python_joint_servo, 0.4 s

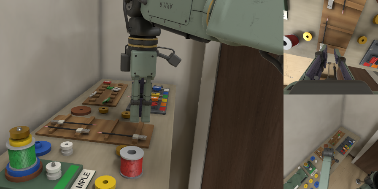R joints -83 93 79 130 80 96 111, 570 113 64, 0 0 -100, 38 -93 1, 21. Torso joints 618. Base. Camera 420 617 276, 27 -91 -30, -96 -29 4
arm.servo_j([-1.456, 1.632, 1.380, 2.264, 1.399, 1.673, 1.932])
arm.gripper.move(0.021)
torso.move(0.618)
base.move(0.000, 0.000, 0.000)

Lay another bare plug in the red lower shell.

arm.servo_j([-1.521, 1.592, 1.412, 2.247, 1.457, 1.682, 2.261])
